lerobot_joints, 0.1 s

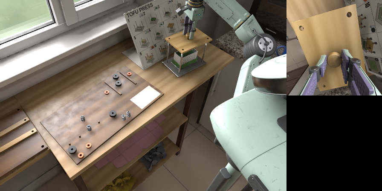R joints 53 116 -72 71 -70 114 -58, 749 -124 198, 0 0 -100, 99 -10 0, 30. Torso joints 586. Base. Camera -40 484 864, 59 -27 -76, -41 -91 1
{"j1.pos": 53.5, "j2.pos": 115.7, "j3.pos": -72.2, "j4.pos": 71.2, "j5.pos": -69.6, "j6.pos": 113.8, "j7.pos": -58.1, "grip.pos": 25, "t1.pos": 585.8, "forward.pos": 0.0, "left.pos": 0.0, "turn_left.pos": 0.0}

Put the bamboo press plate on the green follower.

{"j1.pos": 53.7, "j2.pos": 115.5, "j3.pos": -72.1, "j4.pos": 71.8, "j5.pos": -69.6, "j6.pos": 113.6, "j7.pos": -57.8, "grip.pos": 19, "t1.pos": 585.8, "forward.pos": 0.0, "left.pos": 0.2, "turn_left.pos": 0.0}
